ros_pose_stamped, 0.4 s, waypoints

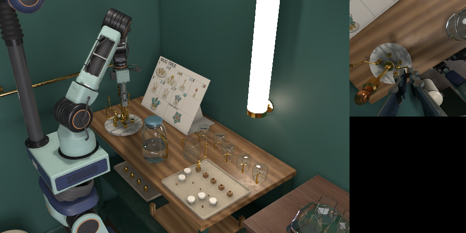R 406 321 991, 1 0 -100, -32 -95 0, 9. Base. Camera -392 -1197 1894, 51 70 -51, 80 -59 -2
pose: {position: {x: 0.4061, y: 0.3205, z: 0.9911}, orientation: {x: 0.987, y: -0.160, z: 0.006, w: 0.001}}
gripper: {position: 0.0086}
base: {forward: 0.0000, left: 0.0000, turn_left: 0.000}

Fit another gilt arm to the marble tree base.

pose: {position: {x: 0.4061, y: 0.3189, z: 0.9735}, orientation: {x: 0.987, y: -0.160, z: -0.008, w: -0.001}}
gripper: {position: 0.0000}
base: {forward: 0.0007, left: 0.0003, turn_left: -0.001}
